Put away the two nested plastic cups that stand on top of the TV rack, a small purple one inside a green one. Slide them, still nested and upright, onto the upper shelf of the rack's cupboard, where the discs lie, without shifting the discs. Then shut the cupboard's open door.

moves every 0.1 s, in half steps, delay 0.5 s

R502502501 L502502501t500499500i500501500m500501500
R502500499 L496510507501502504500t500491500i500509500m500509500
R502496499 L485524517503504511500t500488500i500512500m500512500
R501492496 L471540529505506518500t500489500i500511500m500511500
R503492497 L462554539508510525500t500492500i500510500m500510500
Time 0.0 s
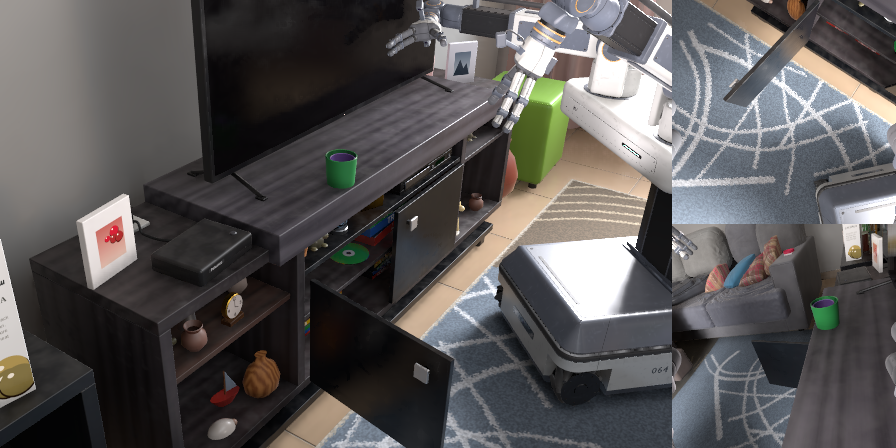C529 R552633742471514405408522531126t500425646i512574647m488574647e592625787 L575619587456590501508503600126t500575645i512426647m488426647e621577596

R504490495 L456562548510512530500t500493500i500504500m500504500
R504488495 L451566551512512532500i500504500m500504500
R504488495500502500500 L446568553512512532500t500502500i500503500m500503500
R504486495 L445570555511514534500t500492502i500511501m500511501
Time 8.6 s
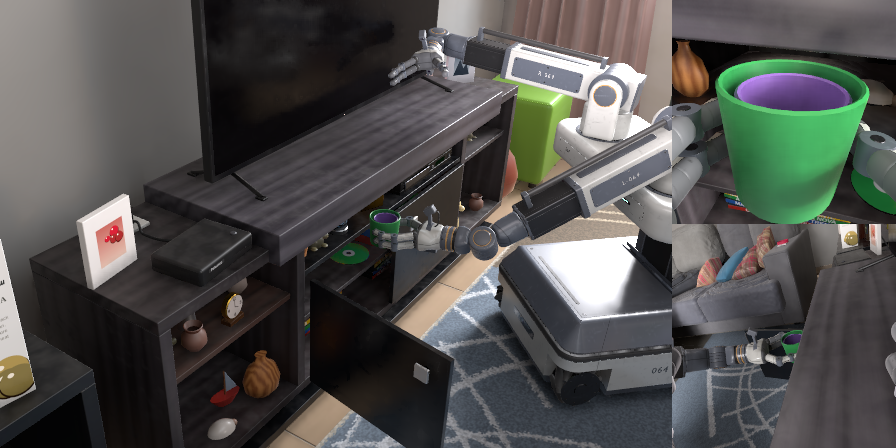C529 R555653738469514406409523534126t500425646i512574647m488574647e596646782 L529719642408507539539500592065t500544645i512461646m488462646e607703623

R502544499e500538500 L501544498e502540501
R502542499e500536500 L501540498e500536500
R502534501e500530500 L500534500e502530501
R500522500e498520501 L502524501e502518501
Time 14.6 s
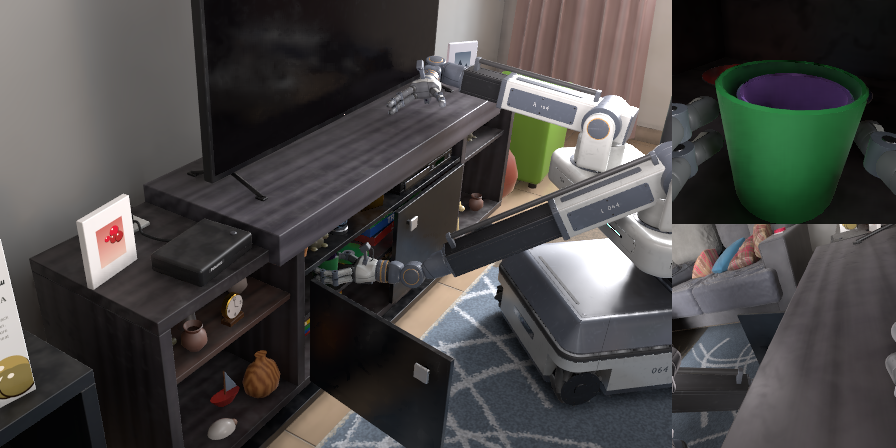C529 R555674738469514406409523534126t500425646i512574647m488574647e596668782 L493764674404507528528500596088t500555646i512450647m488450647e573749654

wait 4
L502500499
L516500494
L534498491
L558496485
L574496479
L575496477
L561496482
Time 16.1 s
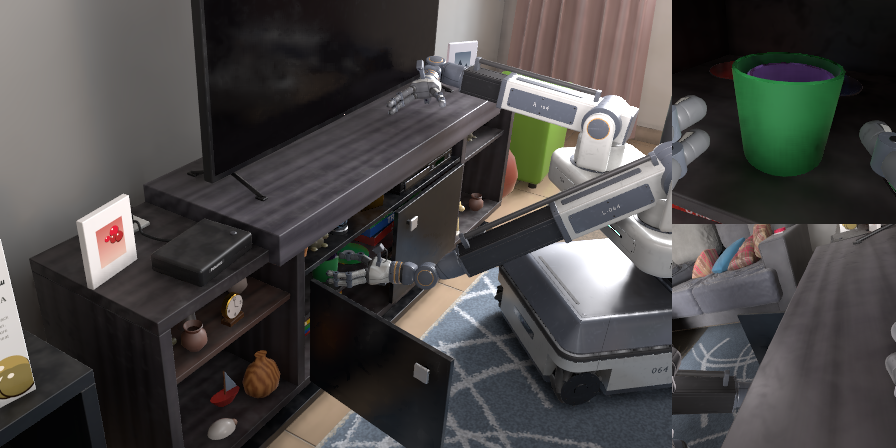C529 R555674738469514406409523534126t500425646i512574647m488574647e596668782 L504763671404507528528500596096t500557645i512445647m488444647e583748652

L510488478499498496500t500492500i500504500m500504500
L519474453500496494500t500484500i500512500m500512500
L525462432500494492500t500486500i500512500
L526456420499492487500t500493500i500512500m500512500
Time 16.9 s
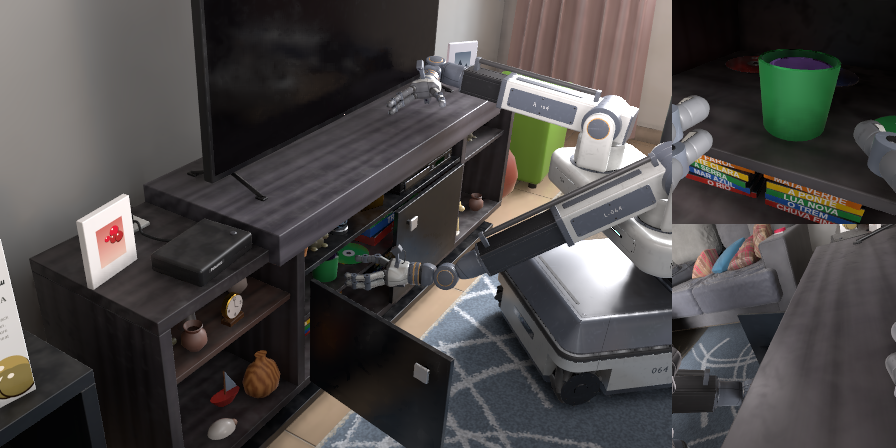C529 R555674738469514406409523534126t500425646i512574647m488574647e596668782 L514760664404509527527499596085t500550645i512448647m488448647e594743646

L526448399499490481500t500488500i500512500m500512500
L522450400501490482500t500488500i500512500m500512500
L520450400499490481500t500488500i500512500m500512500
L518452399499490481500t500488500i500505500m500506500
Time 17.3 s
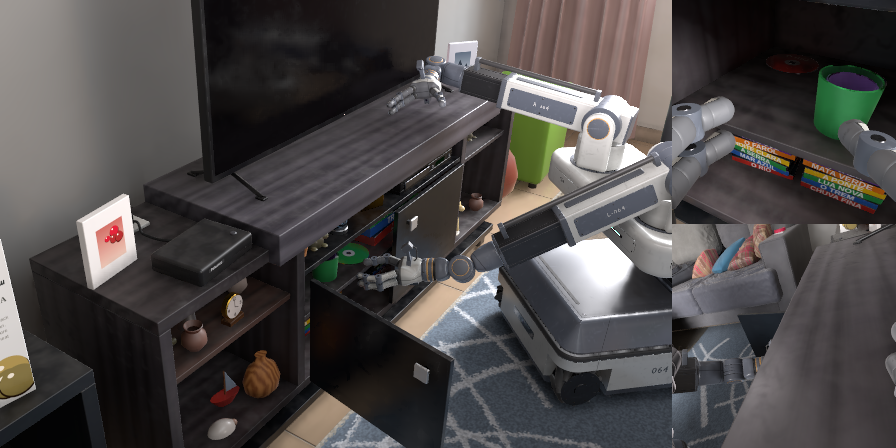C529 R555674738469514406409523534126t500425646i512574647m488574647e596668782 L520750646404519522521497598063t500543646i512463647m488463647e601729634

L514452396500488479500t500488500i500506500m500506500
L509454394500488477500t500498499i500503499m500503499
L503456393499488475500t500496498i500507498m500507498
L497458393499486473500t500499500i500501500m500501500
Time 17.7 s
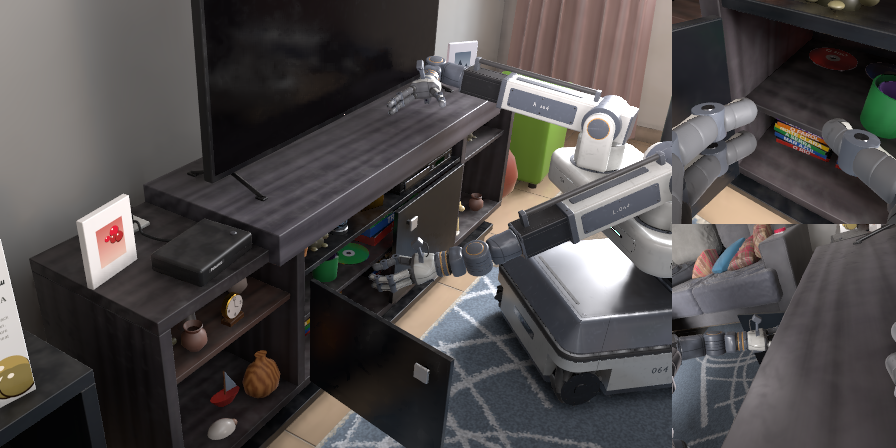C529 R555674738469514406409523534126t500425646i512574647m488574647e596668782 L525739624406531515514496599038t500531646i512477647m488477647e605713620

L491460392498484470500t500494499i500502499m500503499
L485466390498484470500t500492498i500503499m500504499
L483482389498486470500t500499501i500499501m500499501
L485500390500486471500t500501500i500500501m500500501
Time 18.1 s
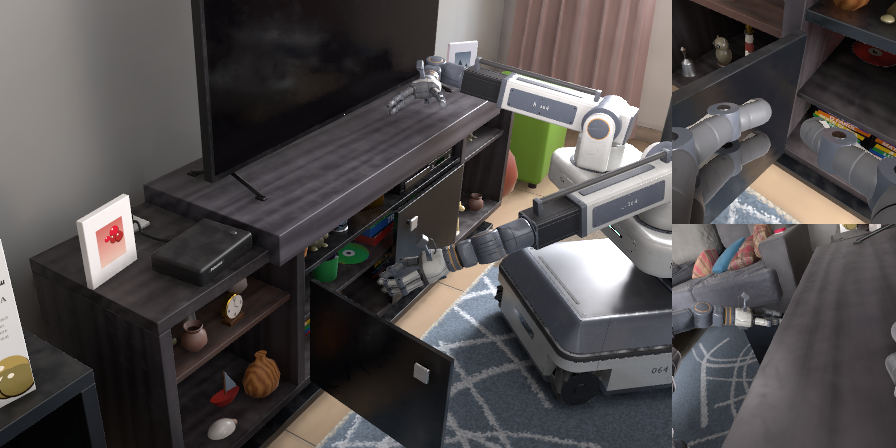C529 R555674738469514406409523534126t500425646i512574647m488574647e596668782 L528729603411545508506494600017t500519645i512485647m488484647e605698606

L489522397499486473500t500502502i500497501m500497501
L493540407498488477500
L496558416499490481500i500499500
L500568427499492483500
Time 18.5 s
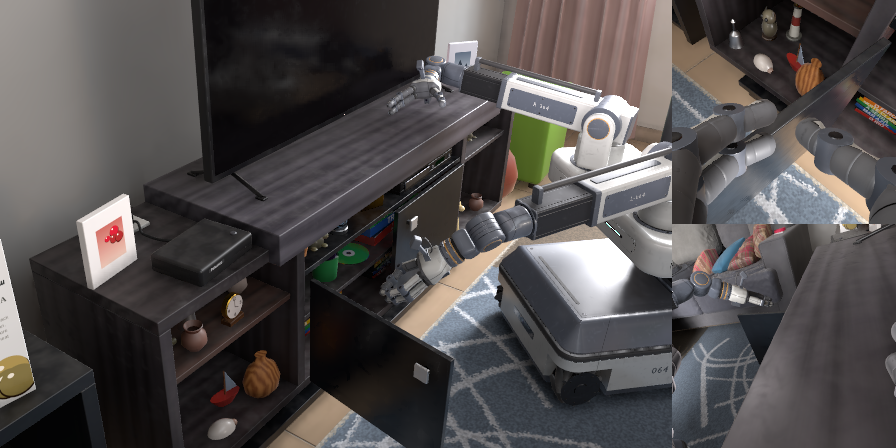C529 R555674738469514406409523534126t500425646i512574647m488574647e596668782 L527721580422562499495495600010t500515644i512488645m488488646e597683591

L502574440499494487500
L505574454499496489500
L506566464500496494500
L503550474499496496500
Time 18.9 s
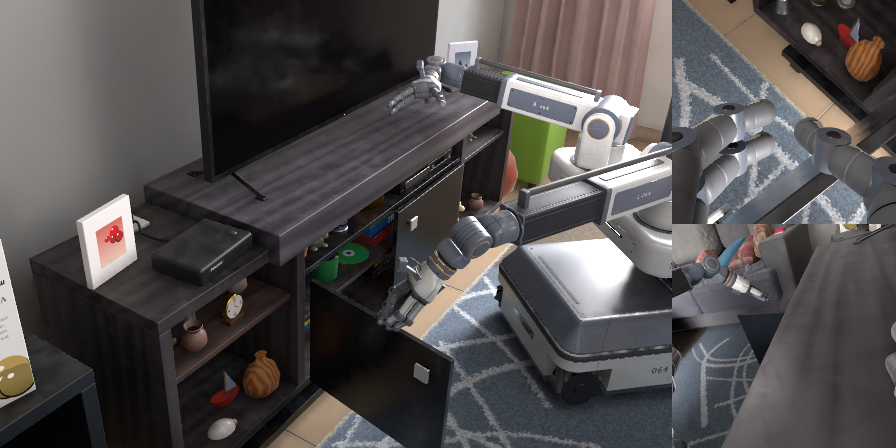C529 R555674738469514406409523534126t500425646i512574647m488574647e596668782 L524725558436576492485497599012t500515645i512486646m488487647e585679574

L503528488
L501508498
hold
hold
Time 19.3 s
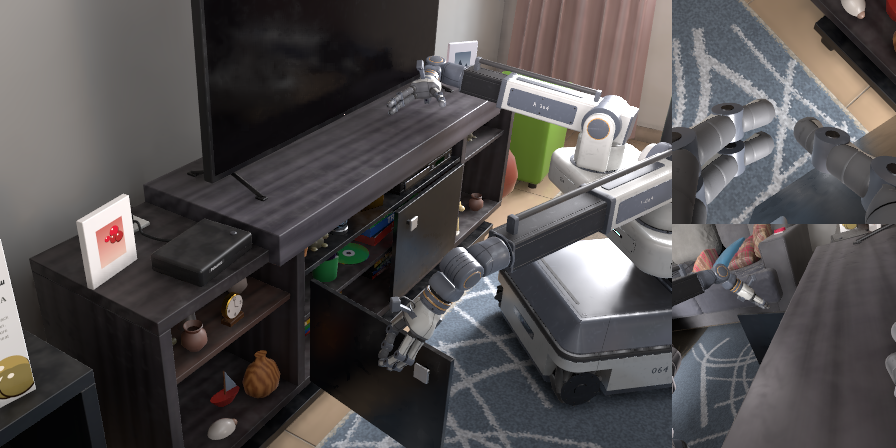C529 R555674738469514406409523534126t500425646i512574647m488574647e596668782 L525740544444582490481499598012t500515646i512486646m488486647e579689564

L517500515
L532500534
L541502553501502498500
L539502567
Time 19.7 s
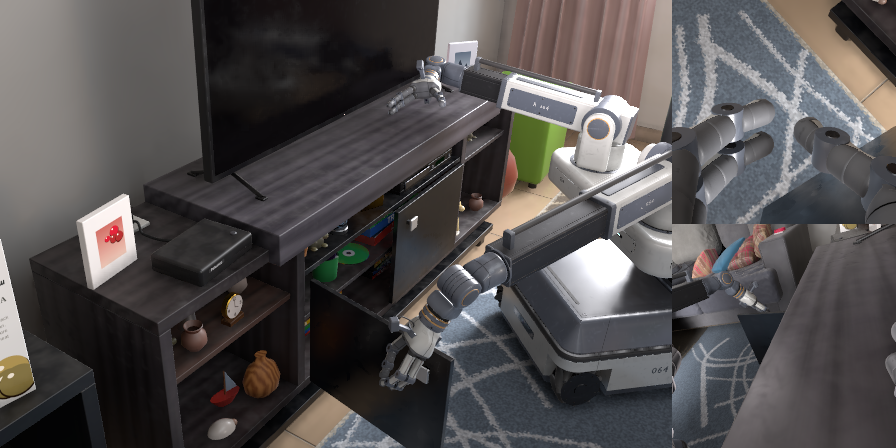C529 R555674738469514406409523534126t500425646i512574647m488574647e596668782 L525746541446584488479500598012t500515646i512486646m488486647e579694561

L539502584501504496500
L537504598501504496500
L534504603501506496500
L527504605501508496500
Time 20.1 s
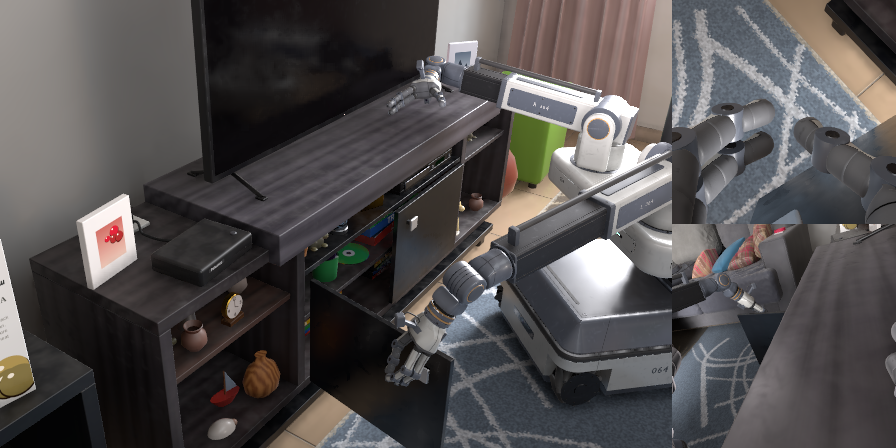C529 R555674737469514406409523534126t500425646i512574647m488574647e596668782 L529746546446584488479500598012t500515646i512486646m488486647e582694564

L521504605501510496500
L518504607501510498500
L514504606501512498500
L510504607501514498500
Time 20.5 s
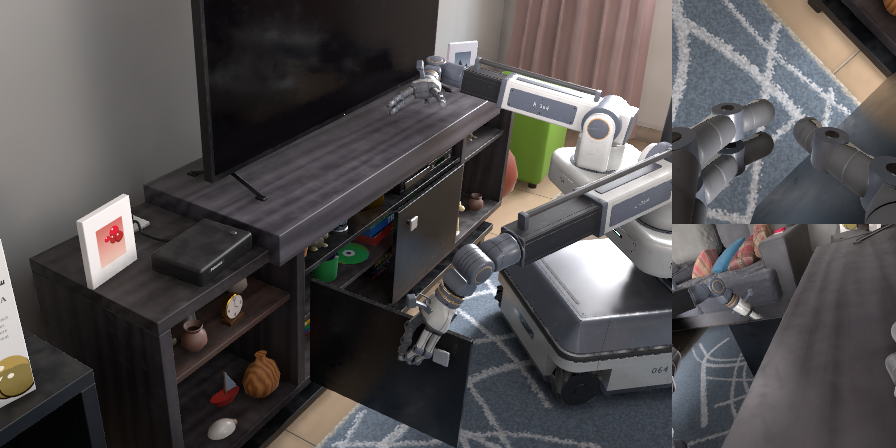C529 R555674738469514406409523534126t500425646i512574647m488574647e596668782 L537747564448585490482500598012t500515646i512486646m488486647e590693579

L502504606501518498500
L497504607500518500500
L493504606500520500500
L489504607502522501500
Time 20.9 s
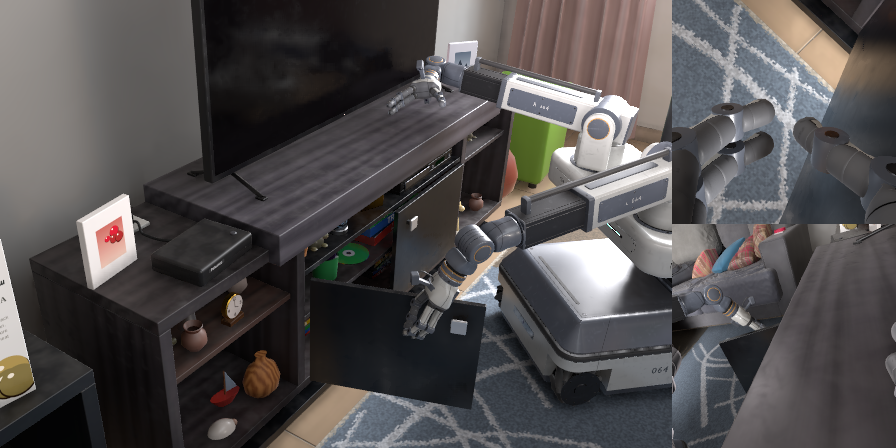C529 R555674738469514406409523534126t500425646i512574647m488574647e596668782 L542748586449586494489500599012t500515646i512486646m488486647e595693597

L481504605501522502500
L475506603501522502500
L470506602501524502500
L464504598501524502500
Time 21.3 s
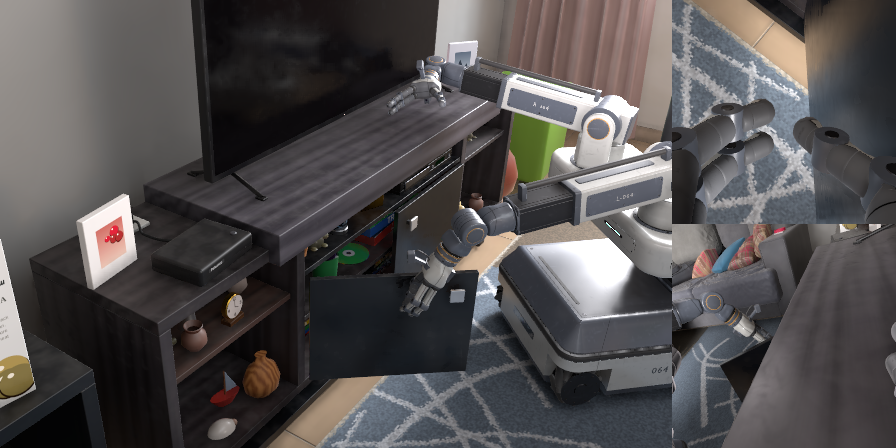C529 R555674738469514406409523534126t500425646i512574647m488574647e596668782 L542748609450586500501501600012t500515646i512486646m488486647e596693613

L465504588501524504500
L466504576503522505500
L470504562503520503500
L473502553501518502500
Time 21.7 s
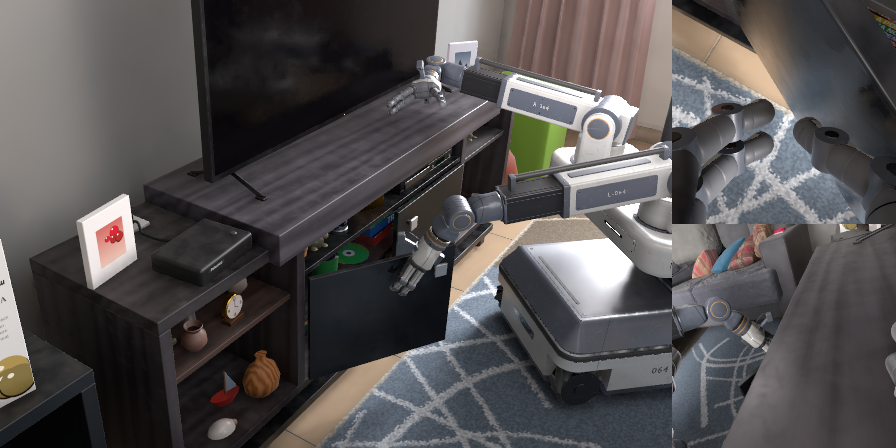C529 R555674738469514406409523534126t500425646i512574647m488574647e596668782 L538749631449586508517501599012t500515646i512486646m488486647e594694627

L477502545501518502500
L481502538503516503500
L485502531501512502500
L487502523501510502500
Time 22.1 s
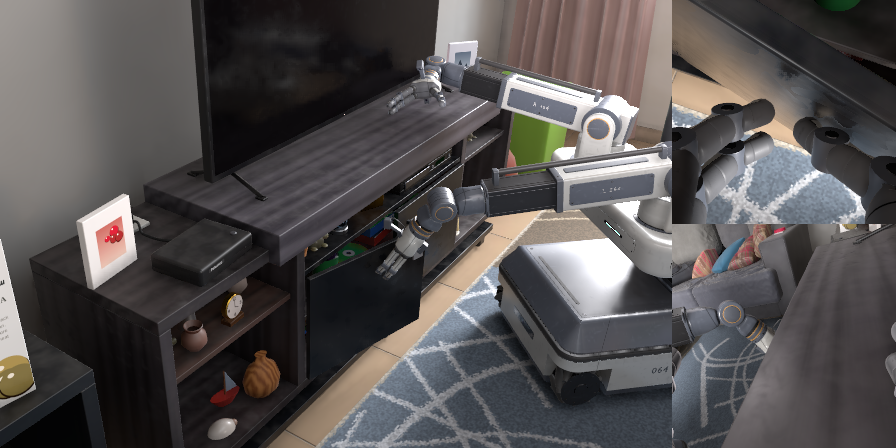C529 R555674738469514406409523534126t500425646i512574647m488574647e596668782 L530750649449585517533501594012t500515646i512486646m488486647e586696638

L492502512
hold
hold
hold
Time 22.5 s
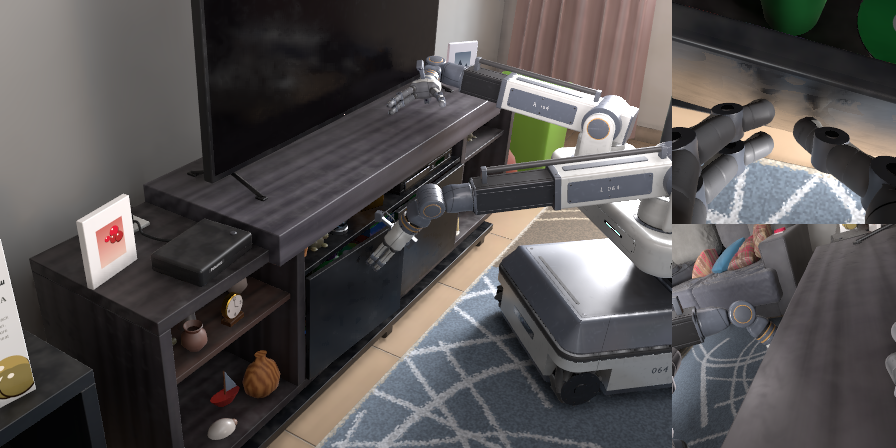C529 R555674738469514406409523534126t500425646i512574647m488574647e596668782 L525750659451584524544500590012t500515646i512486646m488486647e580696643

L500500500
L502498499
L513492491
L526486482t500504500i500496500m500496500
L541476472t500513500i500488500m500488500
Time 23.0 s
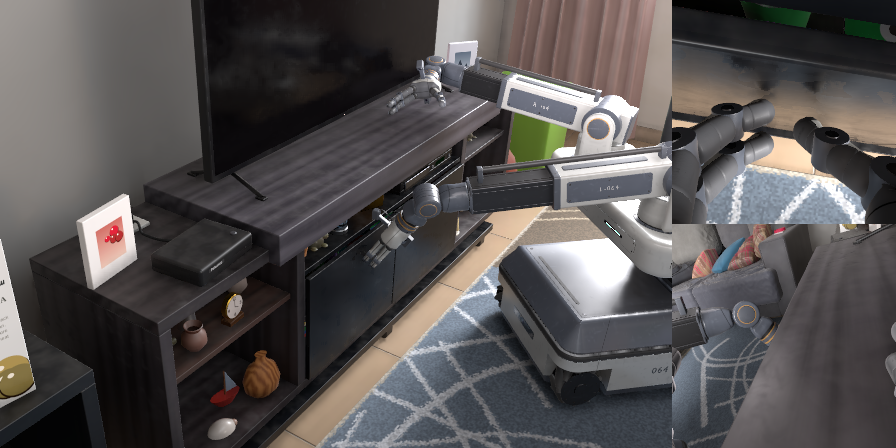C529 R555674738469514406409523534126t500425646i512574647m488574647e596668782 L524750661451583526547500588012t500515646i512486646m488486647e578697644

L551470466t500520500i500480500m500480500
L554468463t500525500i500474500m500474500
L549470464
L541476472i500488500
L529484479
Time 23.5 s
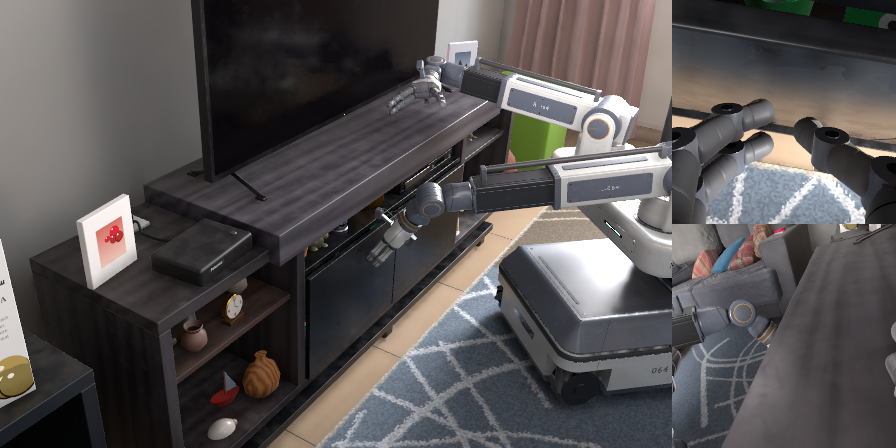C529 R555674738469514406409523534126t500425646i512574647m488574647e596668782 L527748659451583526547500588013t500515646i512486646m488486647e581696643

L515492490
hold
hold
hold
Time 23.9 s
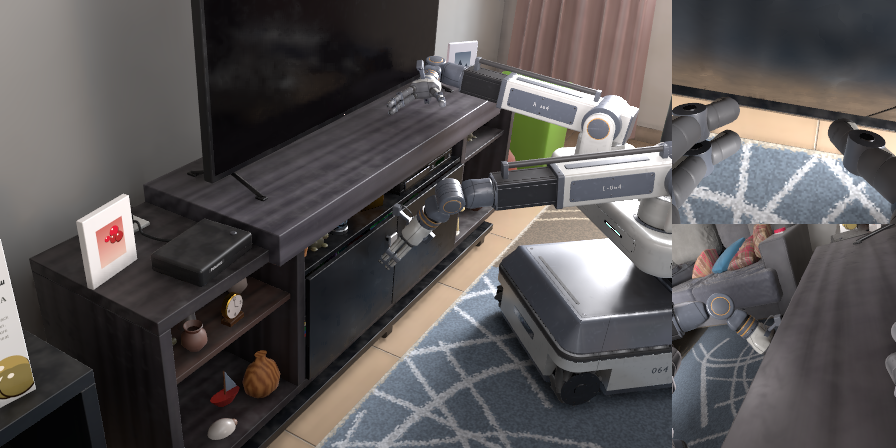C529 R555674738469514406409523534126t500425646i512574647m488574647e596668782 L537742652451583526547500588061t500540646i512462647m488462647e592690637

hold
hold
hold
hold
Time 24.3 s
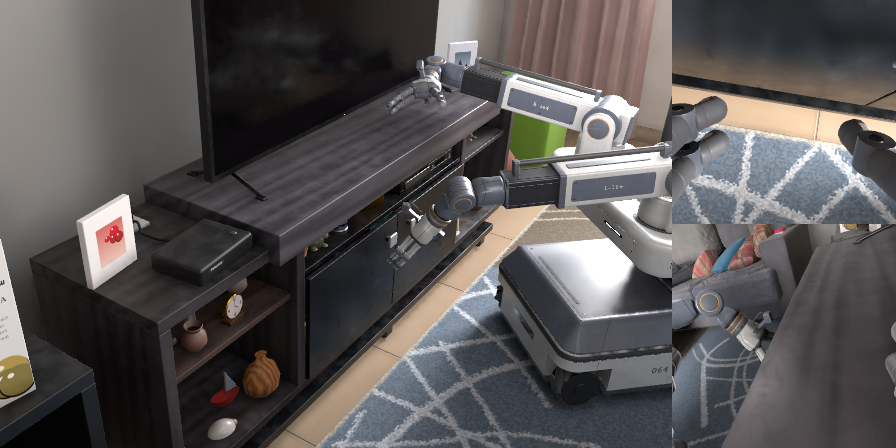C529 R555674738469514406409523534126t500425646i512574647m488574647e596668782 L541739650451583526547500588069t500543646i512457647m488457647e596688635

hold
hold
hold
hold
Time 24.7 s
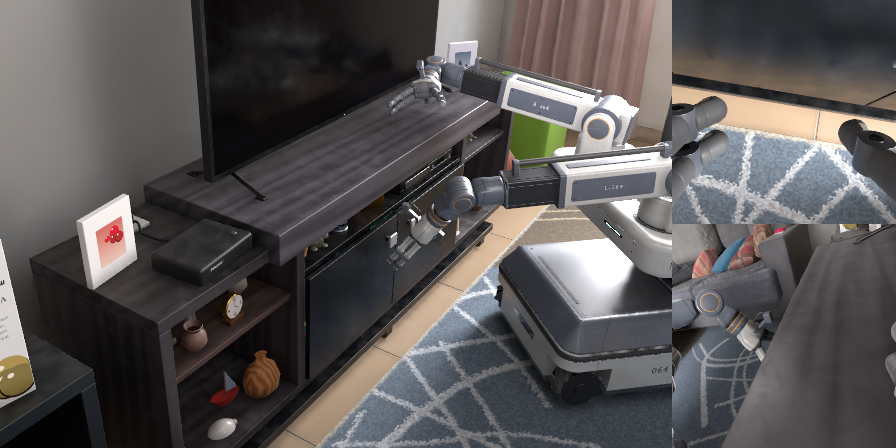C529 R555674738469514406409523534126t500425646i512574647m488574647e596668782 L541740650451583526547500588069t500543646i512457647m488457647e596688635

hold
hold
hold
hold
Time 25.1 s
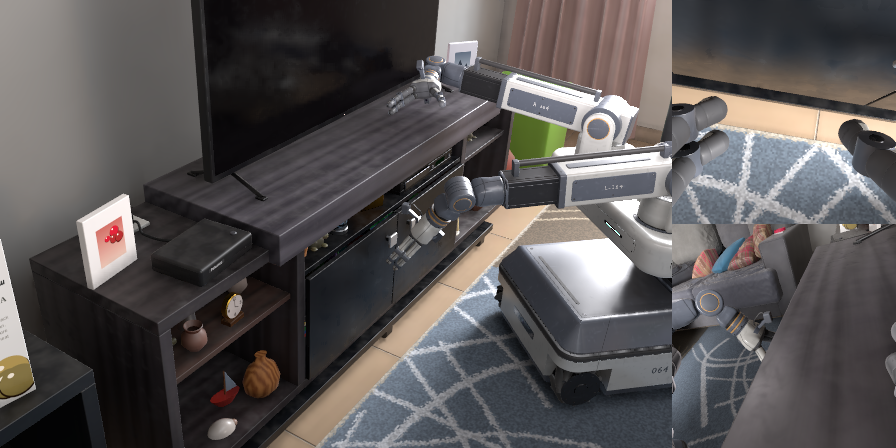C529 R555674738469514406409523534126t500425646i512574647m488574647e596668782 L541740650451583526547500588069t500543646i512457647m488457647e596688635

done
